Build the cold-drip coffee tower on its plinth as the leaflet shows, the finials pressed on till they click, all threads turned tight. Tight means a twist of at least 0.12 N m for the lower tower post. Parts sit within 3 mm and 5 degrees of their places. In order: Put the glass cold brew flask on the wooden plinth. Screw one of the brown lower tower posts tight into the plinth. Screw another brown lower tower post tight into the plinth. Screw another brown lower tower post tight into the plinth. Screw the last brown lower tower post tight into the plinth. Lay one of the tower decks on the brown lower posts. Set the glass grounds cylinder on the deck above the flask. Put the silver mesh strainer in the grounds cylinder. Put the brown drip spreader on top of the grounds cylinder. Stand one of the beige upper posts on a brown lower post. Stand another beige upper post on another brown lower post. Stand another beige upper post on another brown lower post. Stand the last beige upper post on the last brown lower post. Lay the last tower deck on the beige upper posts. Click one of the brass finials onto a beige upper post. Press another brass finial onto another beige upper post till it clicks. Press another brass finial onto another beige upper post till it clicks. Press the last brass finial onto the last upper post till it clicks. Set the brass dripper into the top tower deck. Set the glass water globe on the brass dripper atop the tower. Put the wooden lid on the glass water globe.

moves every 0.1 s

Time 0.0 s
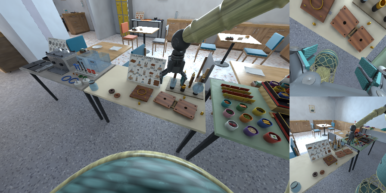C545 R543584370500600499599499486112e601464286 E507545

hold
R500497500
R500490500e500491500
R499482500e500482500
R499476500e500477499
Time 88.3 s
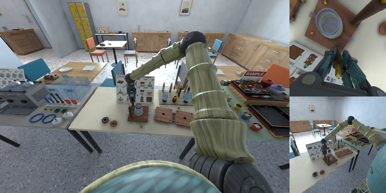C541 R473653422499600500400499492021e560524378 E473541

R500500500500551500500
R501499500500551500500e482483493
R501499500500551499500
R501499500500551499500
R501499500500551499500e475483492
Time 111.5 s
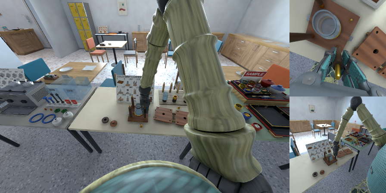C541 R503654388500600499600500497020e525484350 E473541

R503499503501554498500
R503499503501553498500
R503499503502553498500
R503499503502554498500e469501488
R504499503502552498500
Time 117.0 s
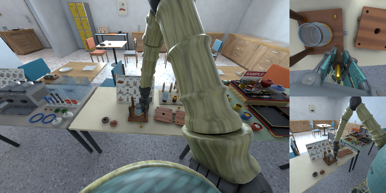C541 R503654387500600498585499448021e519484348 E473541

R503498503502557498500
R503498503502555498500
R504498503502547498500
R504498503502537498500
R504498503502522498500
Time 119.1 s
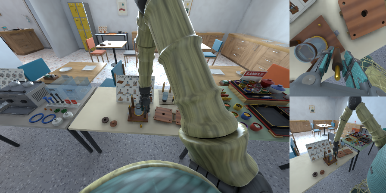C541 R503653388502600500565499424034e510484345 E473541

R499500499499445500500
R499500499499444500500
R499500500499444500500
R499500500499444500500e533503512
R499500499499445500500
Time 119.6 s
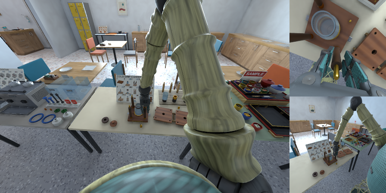C541 R503653388502600500600498508034e525484350 E473541

R500500499499445500500
R499499499499445500500
R499499499499444500500
R500500500499444501500
R500501500499445501500
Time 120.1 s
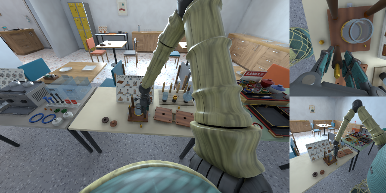C541 R503653388501600500533500594034e545488357 E473541

R500501499499445500500
R499500499499444500500
R499500499499444500500
R500500499500444501500e540521511
R500500500500444501500
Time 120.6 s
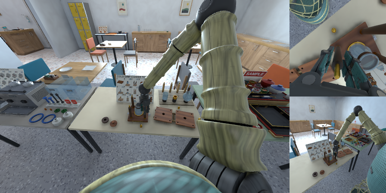C541 R503653388501600499435501576034e566498363 E473541

R500500500499445501500
R499500499499445500500e529522507
R499499499500445500500
R500500499500447501500
R500500499499455501500e518516504
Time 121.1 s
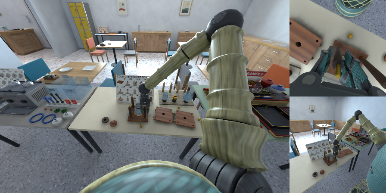C541 R503653388502600499401501484034e581508366 E473541

R499500500499467500466
R499500500500492500500
R500500500500517500500e496496499
R500500499501537500500e490491498
R500500500501549499500
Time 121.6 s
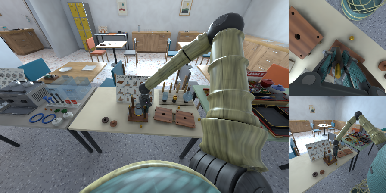C541 R503654388501600499401501484021e582509366 E473541

R500500500500554499500
R500500500500555499500e475481494
R500500500501556499500
R500499500501556498500e466479492
R500499500500556498500
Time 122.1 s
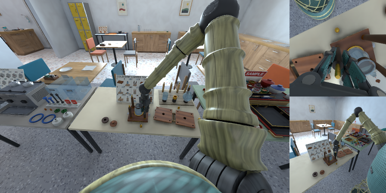C541 R503654388501600499436501576021e568499363 E473541

R500499500500556499500
R500499500501556499500
R500499501501556499500
R500499501501557499500e458484487
R501499501501556499500
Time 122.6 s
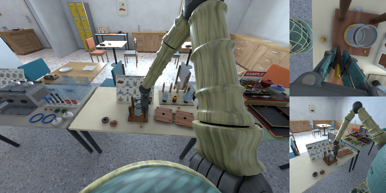C541 R503654388500600499534501594021e548489358 E473541

R501499501501555499500
R501499502501555498500
R501498502502556498500
R501498502502556498500
R502498502502556498500
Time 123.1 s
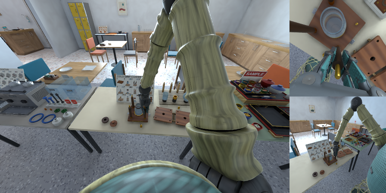C541 R503654388501600499596500528021e528485351 E473541

R502498503502556499500
R502498503502556499500e471498489
R503498503502556498500
R503498503502556498500
R503498503502555498500
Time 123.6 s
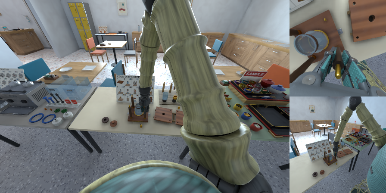C541 R502654387501600499564498424020e513484346 E473541

R503498503502547499500
R503498503502536499513
R503498503501512499500
R503498502501486499500
R500500500500465499500
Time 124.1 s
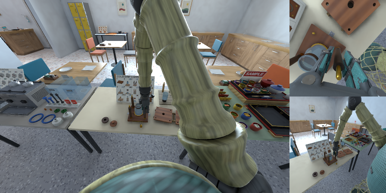C541 R503653388501600499524499403034e506484344 E473541

R499500499499453499500
R499500499499448500500
R499500499499447500500
R499500499499447500500e529500511
R499500499499447500500
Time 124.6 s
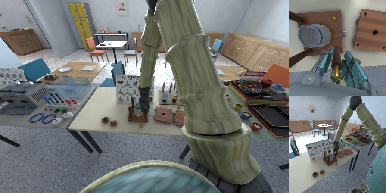C541 R503653388502600500594498467034e519484348 E473541

R499500499499447500500
R500500499499447500500
R500500499499448500500
R499500499499448501500
R499500500499448501500
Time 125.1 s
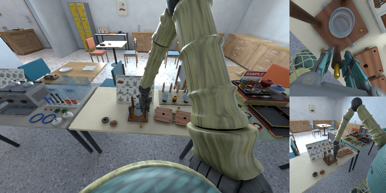C541 R503654388502600500579499561034e535486354 E473541

R500500500499448500500
R500500499499447500500
R499500499499447500500e542515513
R499500499499448501500
R500500500499447501500
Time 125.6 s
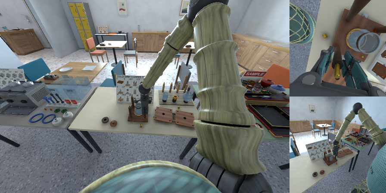C541 R503653388501600499492501600034e556493360 E473541

R500500500500447501500
R499500499500447501500
R499500499500448500500e533520508
R500500499499447500500
R500500500499447500500
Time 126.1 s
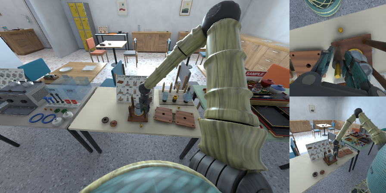C541 R503653388502600499412502548034e574503365 E473541

R499500500500447501500
R499500499500448501500e522518505
R500500499499448500500
R500500500499455500500
R499500500500465501500e512511502
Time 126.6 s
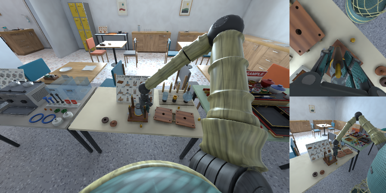C541 R503653388502600499410501457034e584511367 E473541

R499499499500479500500
R500499499500492500500
hold
hold
R500500500500513500466
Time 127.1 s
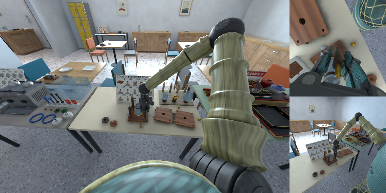C541 R503653388502600499419501441034e586513367 E473541

R500500499500527500500
R499499499500540500500e489490498
R500499500501549499500
R500499500501553499500e481484496
R500499500500555499500
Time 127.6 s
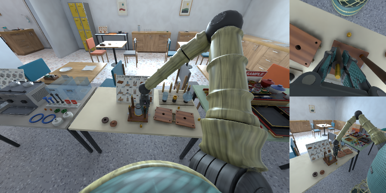C541 R503654388501600499400501502021e579507366 E473541

R500499500500555499500
R500499500501554499500e470479493
R500499500501554498500
R500498500500555498500
R500498500500555499500
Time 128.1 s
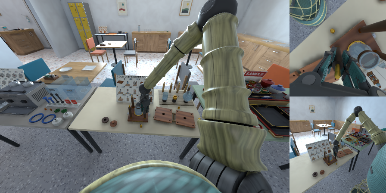C541 R503654388501600499449501586021e564497362 E473541

R500498500501554499500e462480489
R501498501501554499500
R501498501501555499500
R501498501501555498500
R501498501501554498500
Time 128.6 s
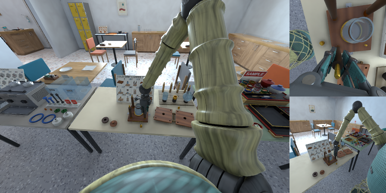C541 R503654388500600499555501583021e544488357 E473541

R501498502501554498500
R501498502502552498500
R501498502502540499500
R501498502501528499500
R502498502501522499500e488497494
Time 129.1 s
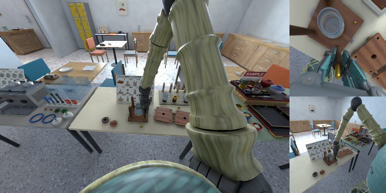C541 R503654388501600499599499517021e529485352 E473541

R502498502501521499500
R502498502501521499500
R502498502501521499500
R502498502501521499500
R502498502501520499500
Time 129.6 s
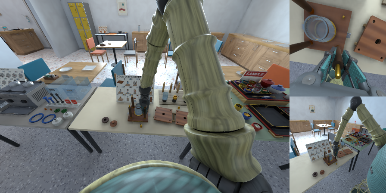C541 R503654388501600499598499481021e524484350 E473541

R502497502502520498500
R502497503502520498500
R502497503501515499500
R500500500500496500500
hold
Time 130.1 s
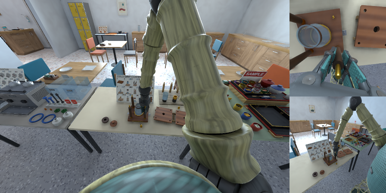C541 R502654388501600499590499456021e519484349 E473541

hold
hold
hold
R501500500500502500500
R501500500500507500500
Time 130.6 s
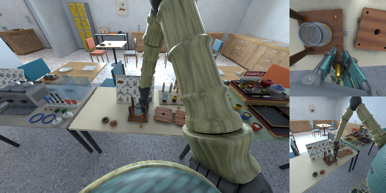C541 R502654387501600499591499458021e519484349 E473541

R500500500500512500500
R500500500500515500500
R501500500501516500500
R501500500501516499500
R500500500500514499500
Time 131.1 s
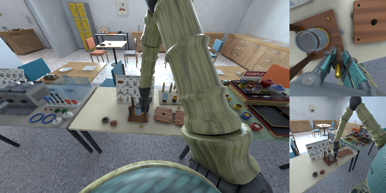C541 R502654387501600499577499436021e516484347 E473541

R500500500500511500500
R501500500500506500500
hold
hold
R500500500
hold
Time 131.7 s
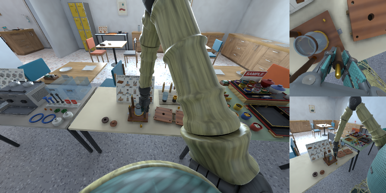C541 R502654387501600499570499428021e514484347 E473541

hold
hold
R500500500500500500500
hold
hold
hold
R500500500500500500517
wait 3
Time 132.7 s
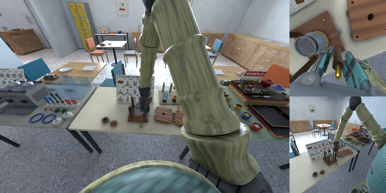C541 R502654388501600499569499428038e514484347 E473541

hold
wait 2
R500498499
R500490499500499500500
R500479500
R500464500
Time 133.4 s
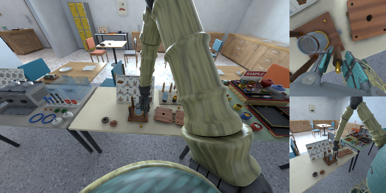C541 R502650387501600499570499429038e515481344 E473541

R500454500
R501457501
R505466503
R518475512500499499500
R532480521500498499512
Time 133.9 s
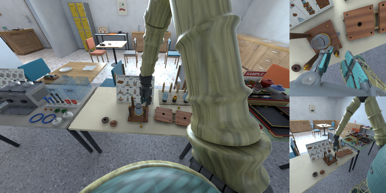C541 R506630390501600500571499429038e521469331 E473541

R543485528500496500500e541497508
R550489532500494500500e547501513
R554492535500493500500e545504514
R553493535500493500500e542507514
R552494534500493499500e541509513
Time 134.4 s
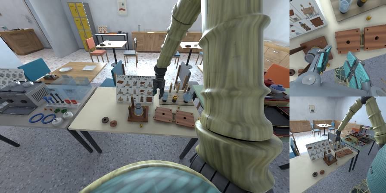C541 R529624404500600499577499436050e545469337 E473541

R553496534500493499500e540511513
R554498535501493500500e540513513
R554499536501493500500e540515513
R554499535500493499500e539517513
R554499535500494499500e538519513
